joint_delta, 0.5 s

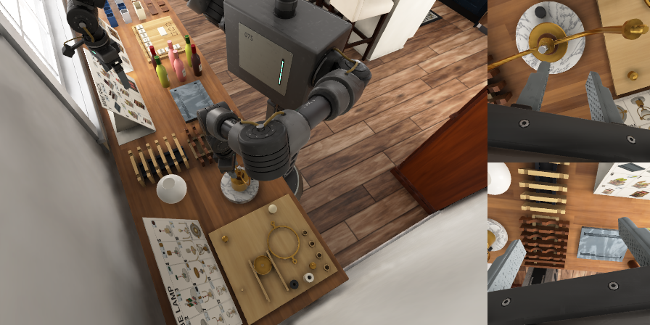R joints 139 40 -129 108 -75 33 149, 482 -346 464, 0 0 -100, 0 -100 0, 110. L joints 103 5 -115 118 -69 11 150, 380 101 238, -13 15 -98, 76 65 0, 44. Torso joints 867. Base. Camera 678 430 1079, -36 -33 -87, -69 72 0

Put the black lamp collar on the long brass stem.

R501500500500499501500500 L469626412396516466270500 B500500500
